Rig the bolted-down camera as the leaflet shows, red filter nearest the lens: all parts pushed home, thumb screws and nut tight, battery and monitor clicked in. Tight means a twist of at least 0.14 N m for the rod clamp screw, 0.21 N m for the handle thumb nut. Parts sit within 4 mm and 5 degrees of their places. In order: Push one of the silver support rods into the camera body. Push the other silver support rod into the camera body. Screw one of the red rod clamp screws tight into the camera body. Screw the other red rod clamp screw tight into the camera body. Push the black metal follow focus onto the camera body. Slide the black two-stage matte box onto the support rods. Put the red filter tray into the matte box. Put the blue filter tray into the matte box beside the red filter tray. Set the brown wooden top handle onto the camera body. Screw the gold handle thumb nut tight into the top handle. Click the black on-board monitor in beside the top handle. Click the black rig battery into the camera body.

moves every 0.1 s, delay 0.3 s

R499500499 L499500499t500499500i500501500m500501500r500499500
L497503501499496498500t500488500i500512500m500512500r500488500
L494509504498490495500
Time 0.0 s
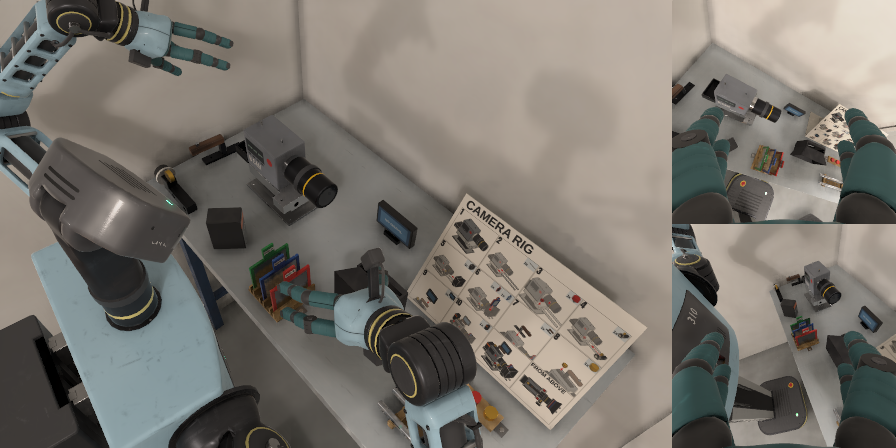C552 R498656341455554571589521541112t519434631i519566631m481566631r481434631e532684253 L440635446561567542578458454112t519566631i519434631m481434631r481566631e351652420

L489516508496483492500t500489500i500511500m500511500r500489500
L485522511495476489500t500489500i500511500m500511500r500489500
L482521518494471487500t500489500i500511500m500511500r500489500
L481516526493468485500t500489500i500511500m500511500r500489500
L481511534493466484500t500490500i500511500m500511500r500489500
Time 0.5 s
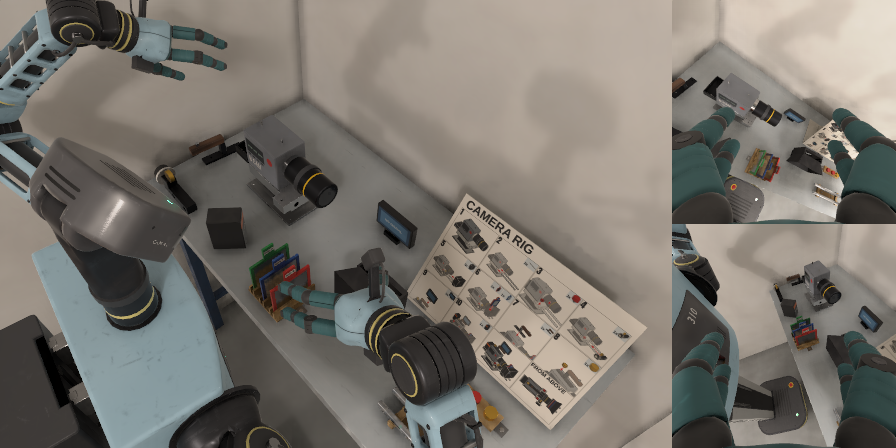C552 R498656341454554571589521541112t519434631i519566631m481566631r481434631e532684253 L438639448559565548580452465091t519554631i519446631m481446631r481554631e349653416

L481510538493466484500t500496500i500506500m500506500r500494500
L482512539493465485500t500485498i500522497m500522497r500477497
L483516538493465485500t500495499i500507499m500507499r500493499
L484520537493465484500t500484497i500524495m500524495r500476495
L485525535494465484500t500506501i500493501m500493501r500508501
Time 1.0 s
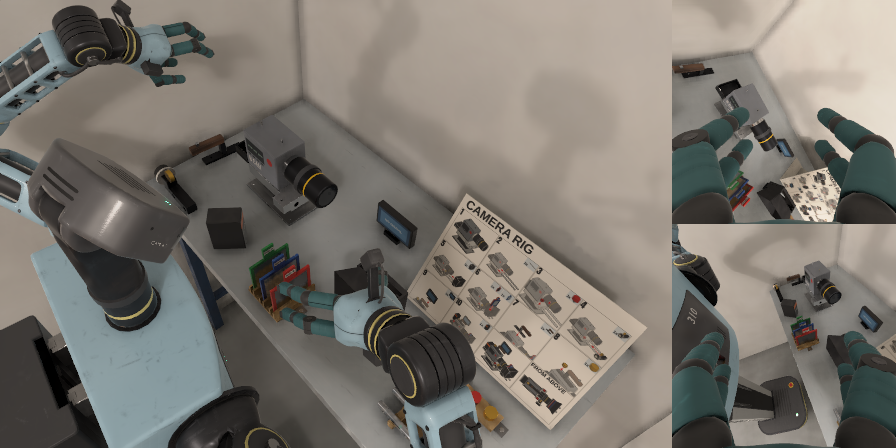C552 R498656340455554571589521541112t519434631i519566631m481566631r481434631e532684253 L430645461546559566574433508064t519540631i519460631m481460631r481540631e343653404

L486531532494465484500i500491501m500491501r500509501e507487508
L487536529493465485500
L487540525493466484500
L486544521493466484500
L485546515493465484500
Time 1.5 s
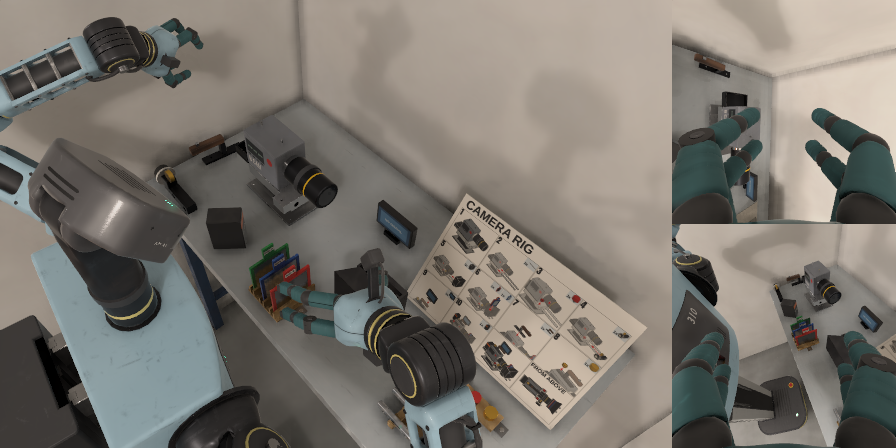C552 R498656340455554571589521541112t519434631i519566631m481566631r481434631e532684253 L423655477523559577543422546053t519536631i519467631m481467631r481533631e344646403

L483547509493465485500
L481547503493465485500
L479547498493465485500
L477546494493465485500
L475545490493466484500
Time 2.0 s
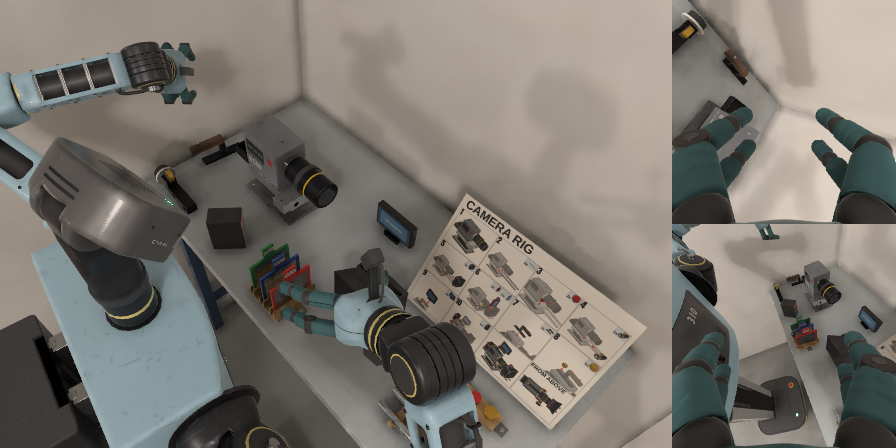C552 R498656341455554571589521541112t519434631i519566631m481566631r481434631e532684253 L417674484499565576496424565059t519538631i519462631m481462631r481538631e348643410

L475542490492466484500
L475539492492466484500
L477536499492465484500
L479534507492465485500
L480533514492466485500
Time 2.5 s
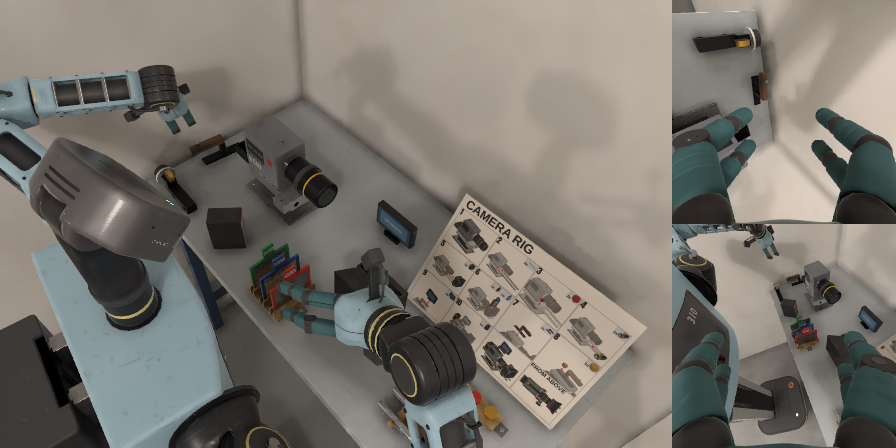C552 R498656341455554571589521541112t519434631i519566631m481566631r481434631e532684253 L407694482480575563448437558060t519538631i519462631m481462631r481538631e349644413

L480533517492466485500
L480532518493466484500
L480532518493466484500e506515514
L480532518493466484500
L480532518493466484500
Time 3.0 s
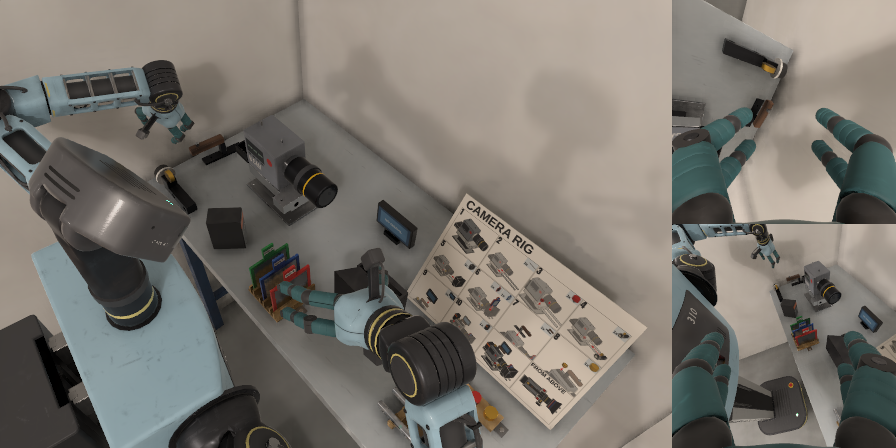C552 R498656341455554571589521541112t519434631i519566631m481566631r481434631e532684253 L399707485472586543416457532060t519538631i519462631m481462631r481538631e352647419

L480531518493466484500
L480531518494466484500
L479531518494466485500
L479532518494467485500
L480536517494468485500
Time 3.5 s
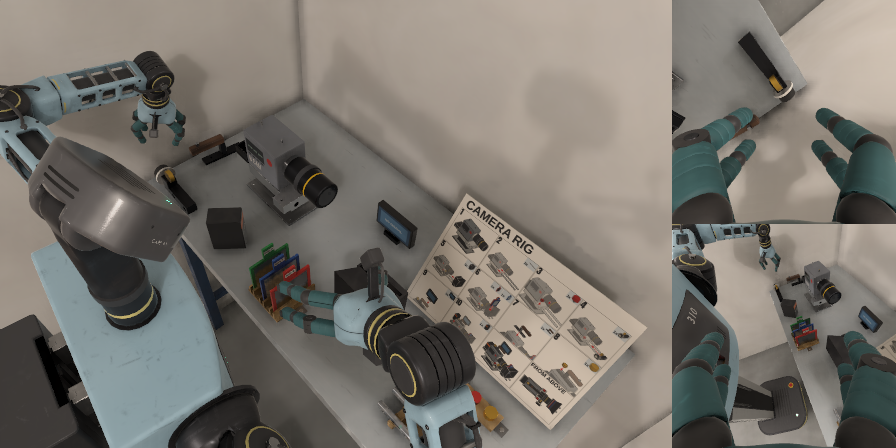C552 R498656341455554571589521541112t519434631i519566631m481566631r481434631e532684253 L390723493479596518403482484060t519538631i519462631m481462631r481538631e355653424

L481543516494469485500
L485547512496476489500
L490548507498486493500
L495537502500494497500
L498521499
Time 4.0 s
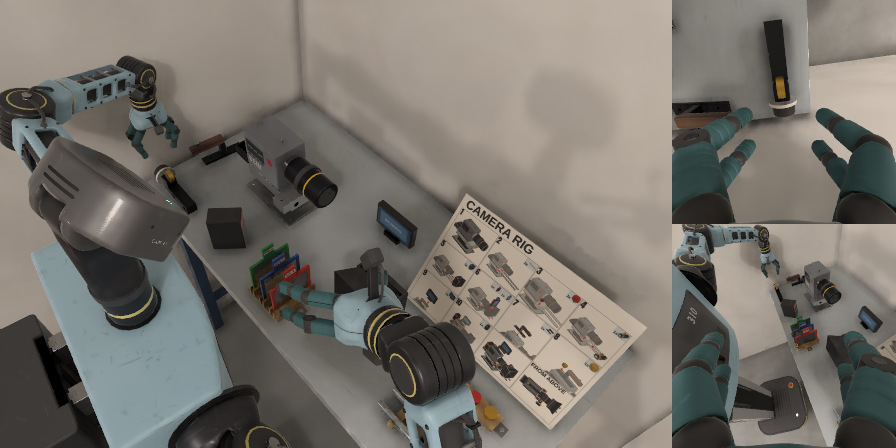C552 R498656341455554571589521541112t519434631i519566631m481566631r481434631e532684253 L382739501496600501419498442060t519538631i519462631m481462631r481538631e360659431

L499508498
hold
hold
hold
hold
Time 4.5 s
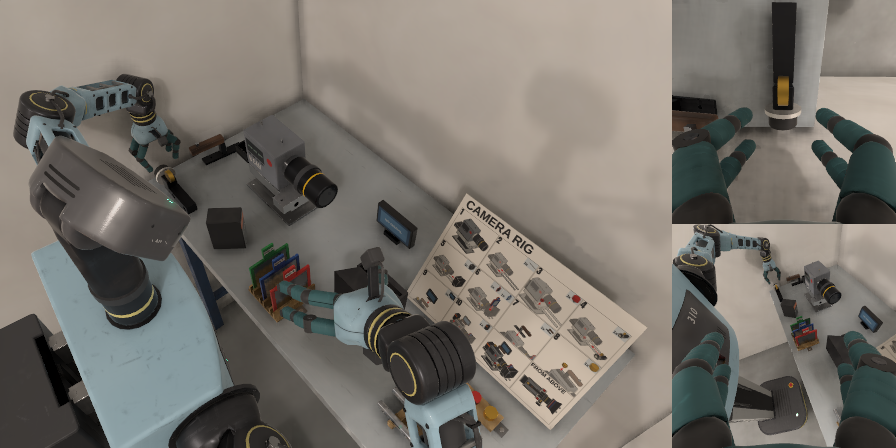C552 R498656341455554571589521541112t519434631i519566631m481566631r481434631e532684253 L381751502501600500424500435060t519538631i519462631m481462631r481538631e364663435

hold
L500498498
hold
L500498498
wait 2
L501513498
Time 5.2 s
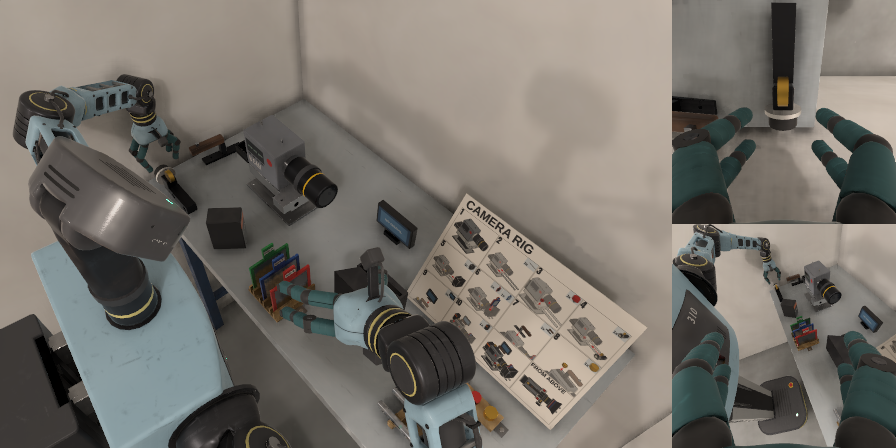C552 R498656341455554571589521541112t519434631i519566631m481566631r481434631e532684253 L381751502500600500424500435060t519538631i519462631m481462631r481538631e364663435

L502527498500500501500
L502537499
L501538499
L500532499
L499524498
L499514498
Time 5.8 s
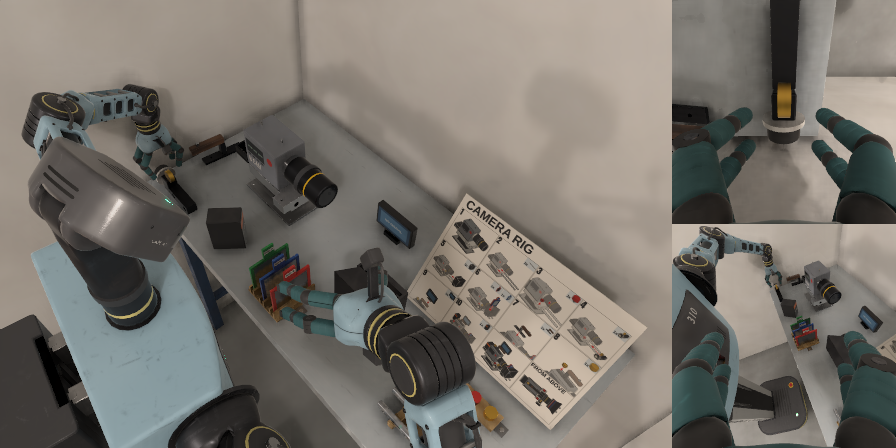C552 R498656341455554571589521541112t519434631i519566631m481566631r481434631e532684253 L381760502500600499424500435060t519538631i519462631m481462631r481538631e367666437

hold
hold
L500499499
hold
hold
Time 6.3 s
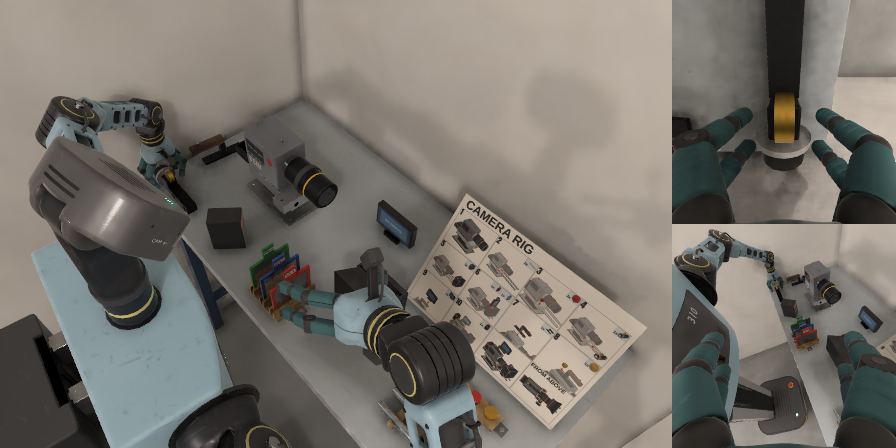C552 R498656341455554571589521541112t519434631i519566631m481566631r481434631e532684253 L381768502500600500424500435060t519538631i519462631m481462631r481538631e371670439

Lt500495500i500505500m500505500r500495500
hold
Lt500495500i500505500m500505500r500495500
Lt500495500i500505500m500505500r500495500
Lt500495500i500505500m500505500r500495500
Lt500495500i500505500m500505500r500495500
Lt500495500i500505500m500505500r500495500
